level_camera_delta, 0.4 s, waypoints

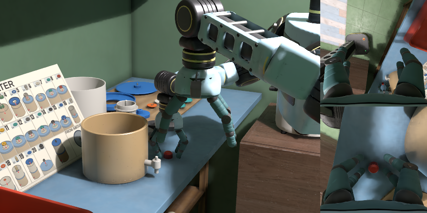R 30 614 1417, 1 100 0, -100 1 -8, 42, tips 18 -29 131, 19 29 131, -19 29 131, -19 -29 131. L 71 344 876, 0 100 0, -99 0 13, 112, tips 18 66 131, 19 -66 131, -19 -66 131, -19 66 131. Base. Camera 640, 0 31 95, 100 -1 0

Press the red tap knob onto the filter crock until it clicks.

R500513500500500500501i500500500m500500500r500500500 L500500500i500500500m500500500r500500500 B500500500
